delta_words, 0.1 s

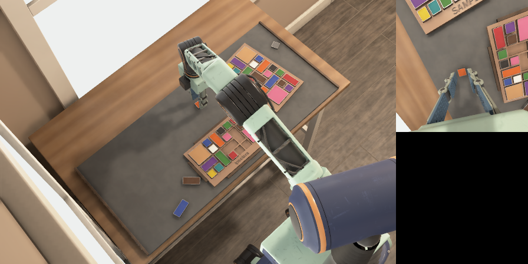R -96 1493 829, 0 100 0, 60 0 -80, 32. Base. Camera 1547, -6 90 43, 100 7 0

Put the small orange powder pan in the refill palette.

R down 6 tipaway 0 B500500500
